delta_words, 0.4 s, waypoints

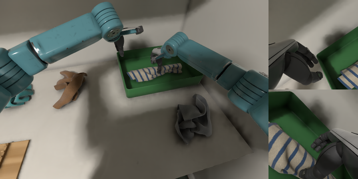R 116 467 530, 0 100 1, -25 -1 97, 64, tips 15 7 124, 21 86 125, 4 87 125. L -58 340 487, 13 98 12, 26 8 -96, 23, tips 15 -28 124, 21 -66 125, 4 -66 125. Base. Head 0 52. Camera 519, 0 78 62, 100 0 0

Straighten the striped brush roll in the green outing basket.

R left 1 down 20 near 1 tipaway 0 open 1t500500500i500500500m500500500 L left 6 down 4 near 4 tipaway 0 open 9t500504500i500495500m500496500 B500500500
